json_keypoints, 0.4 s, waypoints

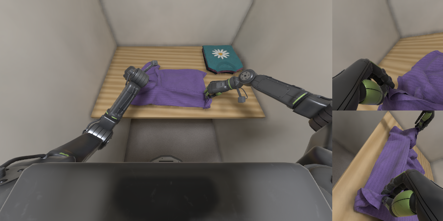R 510 -274 89, 19 -1 -98, 15 99 2, 0, tips 17 48 121, 23 60 126, 3 54 123, -12 51 122, -27 53 109. L 597 173 160, 38 0 -92, -67 -69 -27, 0, tips 11 -56 117, 23 -54 124, 2 -61 127, -12 -52 121, -28 -53 109. Base. Head 0 60. Camera 90 -2 646, 50 0 -87, 0 -100 0
{"right": {"points": [487.7, -273.0, 206.8, 508.5, -283.7, 88.6, 511.5, -263.9, 89.1], "thumb": [16.6, 47.7, 121.2], "index": [22.8, 60.2, 126.2], "middle": [3.4, 53.6, 123.5], "ring": [-12.1, 51.2, 121.7], "little": [-27.2, 53.4, 109.3]}, "left": {"points": [551.2, 172.7, 271.3, 590.2, 165.7, 157.6, 603.6, 179.6, 163.1], "thumb": [11.4, -56.3, 117.1], "index": [22.6, -53.7, 124.5], "middle": [1.9, -61.4, 126.8], "ring": [-12.4, -51.5, 121.4], "little": [-28.0, -53.2, 109.2]}, "base": [0.0, 0.0, 0.000], "head": [-0.001, 1.046]}

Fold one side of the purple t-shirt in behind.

{"right": {"points": [507.4, -272.7, 196.7, 524.6, -283.7, 78.1, 527.0, -263.9, 78.3], "thumb": [21.1, 80.6, 98.8], "index": [19.5, 33.0, 113.4], "middle": [4.9, 45.7, 119.4], "ring": [-12.1, 51.3, 121.8]}, "left": {"points": [579.6, 173.9, 241.4, 618.3, 166.6, 127.6, 631.2, 181.0, 132.8], "thumb": [20.3, -78.3, 101.8], "index": [19.2, -34.0, 113.7], "middle": [4.5, -44.1, 118.3], "ring": [-12.4, -51.4, 121.4]}, "head": [-0.003, 1.045]}
